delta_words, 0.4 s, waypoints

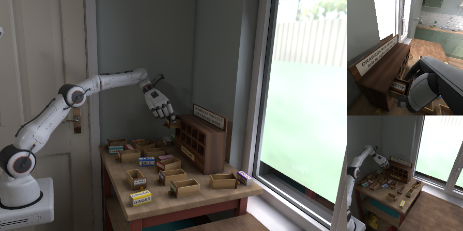R -2 404 1505, 43 89 18, 37 1 -93, 32, tips 21 31 176, 21 104 178, 9 64 89, -14 61 79, -31 59 72. Base. Camera 600, 1 25 97, 100 -3 0

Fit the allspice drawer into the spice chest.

R left 22 down 2 near 8 ccw 4 open 11t500492500i500507500m500498510r500497509l500499505 B500500500
